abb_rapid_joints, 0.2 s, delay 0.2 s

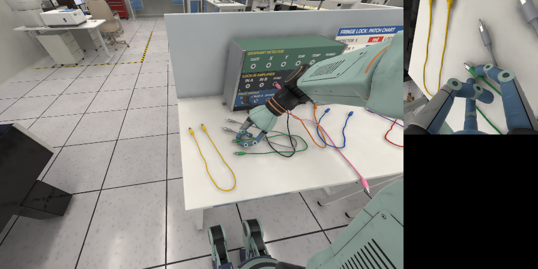R joints 20 -1 108 36 76 56, 395 10 882, 0 54 -84, 0 -84 -54, 27, tips 0 29 108, 15 9 146, -16 9 146. Torso joints 36. Base. Head -9 49. Camera 96 199 1276, 65 -10 -75, -15 -99 0
MoveAbsJ [19.8,-1.5,108.4,36.5,75.9,56.1], vmax, fine, tool0;
g_MoveTo 26.9;
Set_thumb [0.0,29.2,108.2];
Set_index [14.9,8.6,146.3];
Set_middle [-15.6,9.1,146.1];
Set_torso [36.4];
Set_base [0.0,0.0,0.0];
Set_head [-8.6,48.8];

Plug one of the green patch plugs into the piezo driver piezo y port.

MoveAbsJ [18.7,-1.3,109.8,36.1,73.0,56.2], vmax, fine, tool0;
g_MoveTo 28.2;
Set_thumb [0.0,29.3,108.7];
Set_index [16.1,12.1,148.7];
Set_middle [-14.2,11.1,148.1];
Set_head [-8.8,48.8];
